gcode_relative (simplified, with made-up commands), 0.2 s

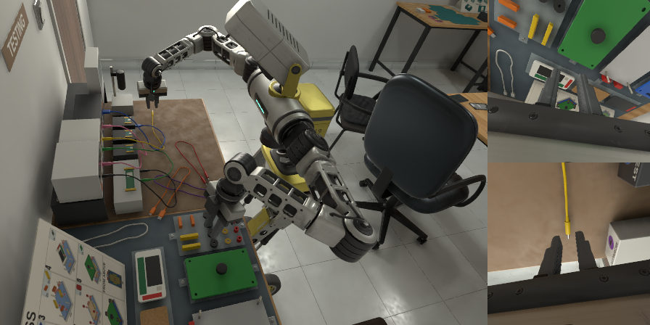R 416 -400 63, 1 -23 -97, 100 6 0, 21. L 344 334 182, 25 7 -97, -25 97 0, 26. Base. Camera 523 797 902, -32 -65 -69, -94 30 15

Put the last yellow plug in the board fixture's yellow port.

T1 G91 G1 X0.2 Y0.5 Z-0.9 A0.0 B0.1 C-0.4 S21.4
